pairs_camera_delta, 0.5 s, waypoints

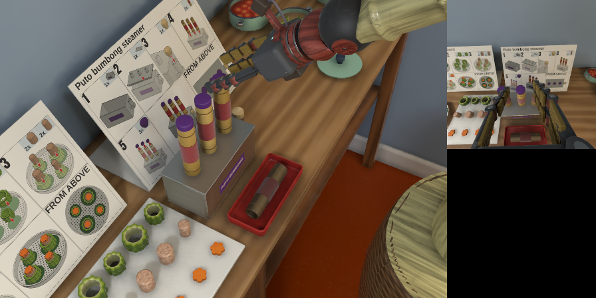R 2 -135 932, -62 14 78, 51 -68 52, 56. Camera 964, -6 -64 -77

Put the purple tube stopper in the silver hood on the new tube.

position x=+23 y=-21 z=-44 rotation rx=+0.0 ry=+2.4 rz=+2.8
